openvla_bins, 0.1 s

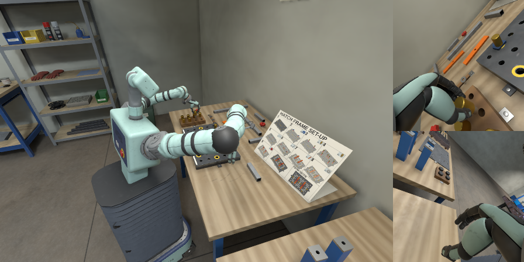R 171 123 883, 6 84 54, -35 53 -78, 45, tips 12 10 104, 18 68 105, 3 68 106. L -7 -150 1497, 5 84 54, -97 18 -19, 17, tips 12 -22 105, 18 -52 106, 3 -52 105. Base. Camera 762, -5 -84 -54

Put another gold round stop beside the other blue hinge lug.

128 127 129 128 128 128 145 128 128 128 128 128 128 128 128 128 128 128 129 127 128 128 8 128 128 128 128 128 128 128 128 128 124 120 123
